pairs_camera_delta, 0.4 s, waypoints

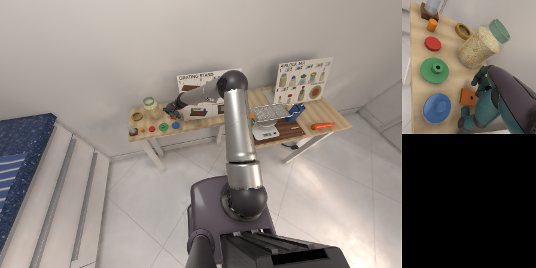R -192 -123 942, 2 48 88, -89 -39 24, 30, tips 16 16 107, 16 78 108, 6 44 74, -10 40 66, -22 39 59. Base. Camera 778, 0 -53 -85

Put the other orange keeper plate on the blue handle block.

position x=-6 y=-11 z=+50 rotation rx=+15.0 ry=-3.4 rz=-15.8 grip=-1 thumb thumb_x=+0 thumb_y=+0 thumb_z=+0 index index_x=+0 index_y=-1 index_z=+0 middle middle_x=+0 middle_y=+0 middle_z=+0 ring ring_x=+0 ring_y=+0 ring_z=+0 little little_x=+0 little_y=+0 little_z=+0 | base forward=+0 left=+0 turn_left=+0.0
